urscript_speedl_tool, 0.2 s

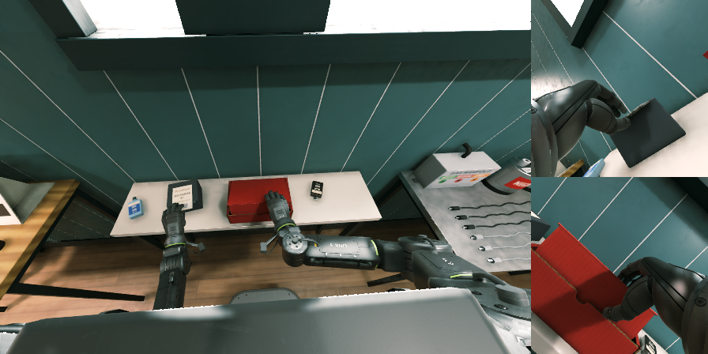R 16 573 299, -16 81 57, -22 -59 77, 52, tips 12 7 104, 18 72 105, 3 71 105, -11 67 102, -23 67 92. L -317 610 303, -22 50 84, 13 86 -48, 9, tips 13 -29 104, 18 -49 105, 3 -51 105, -11 -48 103, -23 -51 92. Base. Head -4 53. Camera 1492, 0 80 60, 100 0 0

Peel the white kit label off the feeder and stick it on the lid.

speedl(in_tool([0.005, -0.044, 0.026, 0.37, -0.01, 0.00]), a=5) # right
rq_move(80) # right
set_thumb([0.000, 0.000, 0.000]) # right
set_index([0.000, 0.005, 0.000]) # right
set_middle([0.000, 0.005, 0.000]) # right
set_ring([0.000, 0.005, 0.001]) # right
set_little([0.000, 0.000, 0.000]) # right
speedl(in_tool([0.000, 0.000, 0.000, 0.00, 0.00, 0.00]), a=5) # left
rq_move(252) # left
set_thumb([0.000, -0.012, 0.000]) # left
set_index([0.000, 0.016, 0.000]) # left
set_middle([0.000, 0.018, 0.000]) # left
set_ring([0.000, 0.015, 0.000]) # left
set_little([-0.001, 0.017, 0.000]) # left
set_base([0.000, 0.000, 0.00])
set_head([0.00, 0.00])
